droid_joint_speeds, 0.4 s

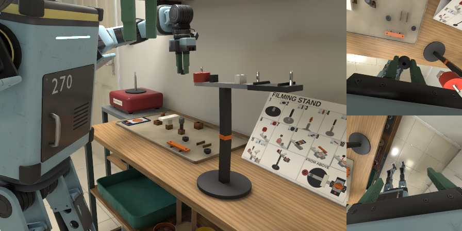R joints 122 44 -74 104 -65 115 -112, 373 -216 495, 0 0 -100, 0 -100 0, 110. L joints 133 82 -107 123 103 -97 91, 333 389 349, 6 -6 -100, 76 -65 8, 29. Torso joints 512. Base. Camera 556 -756 498, -21 94 -27, 97 22 0

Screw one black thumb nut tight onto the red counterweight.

[0.02, 0.00, 0.01, 0.00, 0.01, 0.01, 0.01, 0.00, 0.07, -0.66, 0.04, -0.38, 0.25, 0.15, 0.09, 1.00, -0.003, 0.000, 0.000, 0.000]
